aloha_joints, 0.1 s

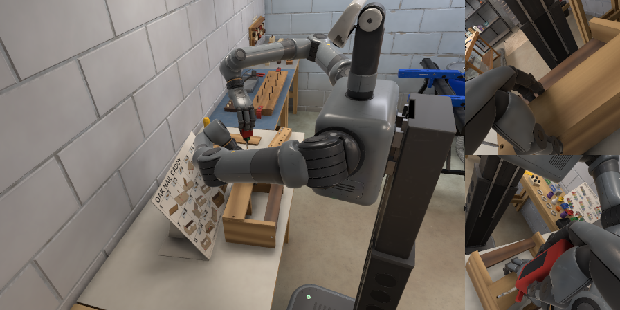R joints 76 76 -62 113 138 -84 -79, 437 -144 327, -2 4 -100, -68 74 4, 35, tips 17 20 124, 26 71 125, 6 72 125, -14 64 121. L joints 72 16 -83 57 -67 94 61, 422 -64 128, -3 7 -100, 99 14 -2, 69, tips 17 -5 124, 28 -91 125, 6 -89 124, -16 -88 121. Torso joints 780. Base. Camera -7 775 892, 41 -72 -57, -89 -44 -8
[1.260, 0.276, -1.441, 0.991, -1.177, 1.644, 1.065, 0.72, 0.017, -0.005, 0.124, 0.028, -0.091, 0.125, 0.006, -0.089, 0.124, -0.016, -0.088, 0.121, 1.321, 1.327, -1.080, 1.977, 2.412, -1.474, -1.381, 0.36, 0.017, 0.020, 0.124, 0.026, 0.071, 0.125, 0.006, 0.072, 0.125, -0.014, 0.064, 0.121, 0.780, 0.000, 0.000, 0.000]

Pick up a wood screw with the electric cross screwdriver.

[1.259, 0.273, -1.443, 0.986, -1.177, 1.645, 1.063, 0.56, 0.020, -0.043, 0.118, 0.026, -0.067, 0.124, 0.007, -0.079, 0.124, -0.020, -0.084, 0.121, 1.319, 1.330, -1.079, 1.982, 2.408, -1.469, -1.382, 0.21, 0.024, 0.071, 0.100, 0.023, 0.039, 0.113, 0.006, 0.051, 0.116, -0.015, 0.064, 0.121, 0.780, 0.000, 0.000, 0.000]
